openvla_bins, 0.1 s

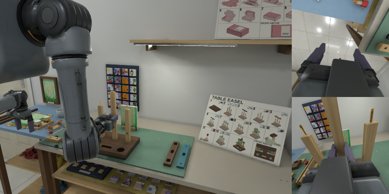R -183 113 1097, 34 -27 90, 94 11 -33, 27. L -741 196 1203, 0 96 29, 94 10 -33, 94. Base. Camera 605, 0 -96 -29

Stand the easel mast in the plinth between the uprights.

128 128 128 128 128 128 112 128 128 128 128 128 128 255 128 128 128
